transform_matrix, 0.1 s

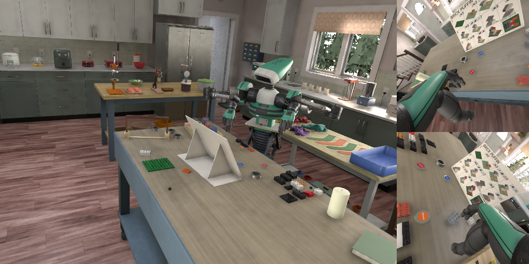R 483 -85 128, 0 -1 -100, 97 23 0, 68, tips 15 5 124, 24 88 125, 6 88 125, -10 40 66, -22 39 59. L 441 272 193, -1 0 -100, -100 0 1, 65, tips 15 -7 124, 24 -86 126, 6 -87 125, -10 -41 66, -21 -39 60. Base. Camera 2204 705 770, -80 -49 -34, -54 84 8
right matrix: -0.227 0.974 0.001 0.483 0.974 0.227 -0.007 -0.085 -0.007 0.000 -1.000 0.128; gripper: 0.068; thumb: 0.015 0.005 0.124; index: 0.024 0.088 0.125; middle: 0.006 0.088 0.125; ring: -0.010 0.040 0.066; little: -0.022 0.039 0.059
left matrix: -0.002 -1.000 -0.007 0.441 -1.000 0.002 -0.002 0.272 0.002 0.007 -1.000 0.193; gripper: 0.065; thumb: 0.015 -0.007 0.124; index: 0.024 -0.086 0.126; middle: 0.006 -0.087 0.125; ring: -0.010 -0.041 0.066; little: -0.021 -0.039 0.060
base: 0.000 0.000 0.000

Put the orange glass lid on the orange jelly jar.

right matrix: -0.393 0.920 0.002 0.483 0.920 0.393 -0.007 -0.056 -0.007 -0.001 -1.000 0.107; index: 0.024 0.089 0.125; middle: 0.006 0.089 0.125; little: -0.021 0.039 0.060
left matrix: -0.002 -1.000 -0.006 0.441 -1.000 0.002 -0.002 0.272 0.002 0.006 -1.000 0.194; thumb: 0.015 -0.006 0.124; little: -0.021 -0.039 0.059
